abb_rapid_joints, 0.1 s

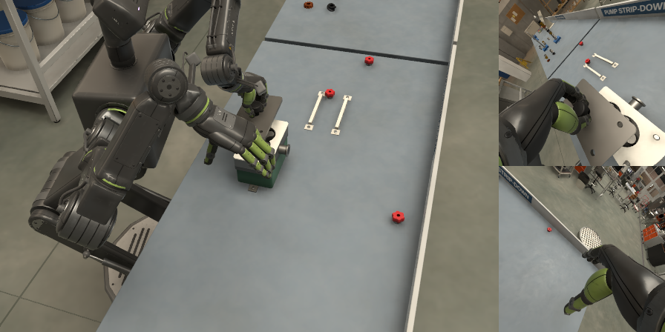R joints 138 69 -84 102 -83 105 -146, 379 -355 355, 0 0 -100, 100 0 0, 96, tips 15 -12 123, 21 106 124, 4 106 125, -13 107 122, -28 104 102. L joints 137 -1 -108 106 119 -100 155, 342 15 170, 0 3 -100, -43 -90 -3, 13, tips 16 -31 124, 24 -61 125, 5 -58 125, -9 -40 60, -20 -34 60. Torso joints 284. Base. Camera 565 -1064 1092, -16 68 -72, 98 16 -7
T_ROB_R: MoveAbsJ [138.0,69.3,-83.7,102.0,-82.6,105.4,-146.1], vmax, fine, tool0;
T_ROB_R: g_MoveTo 96.0;
T_ROB_R: Set_thumb [14.9,-12.0,123.1];
T_ROB_R: Set_index [21.1,105.6,124.2];
T_ROB_R: Set_middle [3.9,106.3,125.3];
T_ROB_R: Set_ring [-12.5,106.7,121.6];
T_ROB_R: Set_little [-28.1,104.3,102.2];
T_ROB_L: MoveAbsJ [137.5,-0.8,-108.3,105.9,118.9,-100.4,155.0], vmax, fine, tool0;
T_ROB_L: g_MoveTo 13.5;
T_ROB_L: Set_thumb [15.9,-31.4,123.6];
T_ROB_L: Set_index [23.9,-61.4,125.5];
T_ROB_L: Set_middle [5.2,-58.5,124.7];
T_ROB_L: Set_ring [-9.4,-40.1,59.5];
T_ROB_L: Set_little [-19.8,-34.2,60.1];
Set_torso [284.0];
Set_base [0.0,0.0,0.0];

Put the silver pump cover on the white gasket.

T_ROB_R: MoveAbsJ [137.9,69.4,-83.7,102.0,-82.6,105.4,-146.2], vmax, fine, tool0;
T_ROB_L: MoveAbsJ [132.7,-4.0,-105.2,99.7,116.2,-105.6,154.3], vmax, fine, tool0;
T_ROB_L: g_MoveTo 0.0;
T_ROB_L: Set_thumb [17.7,-52.6,116.0];
T_ROB_L: Set_index [21.4,-49.2,121.1];
T_ROB_L: Set_middle [5.2,-50.0,120.6];
T_ROB_L: Set_ring [-9.5,-40.2,59.1];
T_ROB_L: Set_little [-19.1,-34.2,60.3];
Set_base [0.0,0.3,0.0];
